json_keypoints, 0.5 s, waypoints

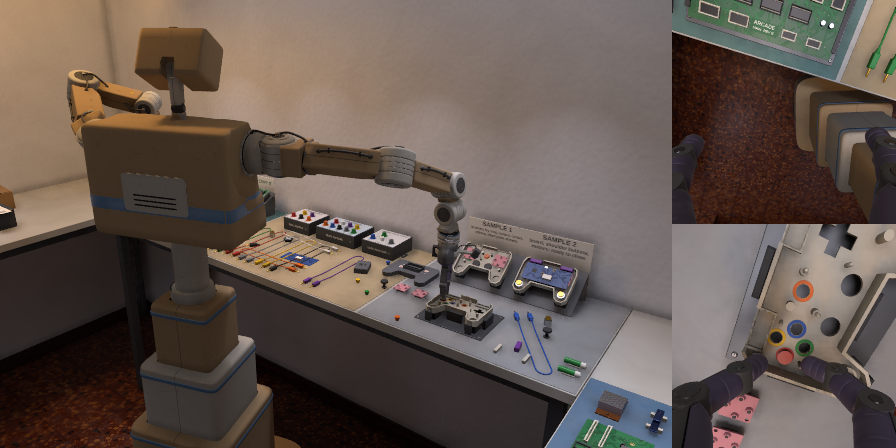R 196 -691 55, 0 0 -100, -100 -1 0, 26, tips 0 -21 146, 0 21 147. L 316 313 202, 0 0 -100, 0 -100 0, 126, tips 0 75 146, 0 -74 147. Base. Camera -1263 -894 793, 88 32 -35, 34 -94 0
{"right": {"points": [196.6, -690.9, 174.9, 219.4, -691.0, 54.9, 173.4, -691.5, 55.0], "thumb": [0.0, -21.2, 146.2], "index": [0.0, 21.4, 146.7]}, "left": {"points": [316.2, 313.1, 321.8, 316.0, 240.2, 201.7, 316.0, 386.3, 201.9], "thumb": [0.0, 74.5, 146.0], "index": [0.0, -74.1, 146.5]}, "base": [0.0, 0.0, 0.000]}

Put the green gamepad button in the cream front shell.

{"right": {"points": [204.7, -519.0, 193.8, 227.5, -524.2, 73.8, 181.4, -514.0, 73.9], "thumb": [0.0, -22.1, 146.1], "index": [0.0, 21.5, 146.8]}, "left": {"points": [315.8, 313.3, 321.9, 315.7, 240.4, 201.8, 315.7, 386.5, 202.0]}, "base": [0.2, 0.1, 0.000]}
